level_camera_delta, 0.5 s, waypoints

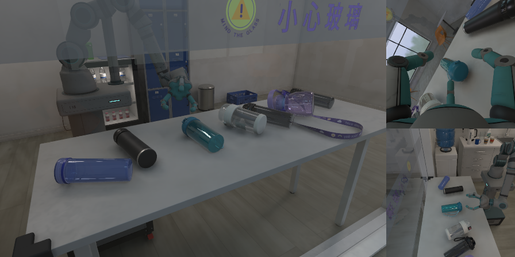R -62 297 985, 5 19 -98, -14 97 18, 104, tips 0 -55 179, 56 32 179, -57 33 179. Camera 434, -1 40 92, 100 2 0

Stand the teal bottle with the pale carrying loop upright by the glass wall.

R512563491513446479501t500500500i500500499m499500500
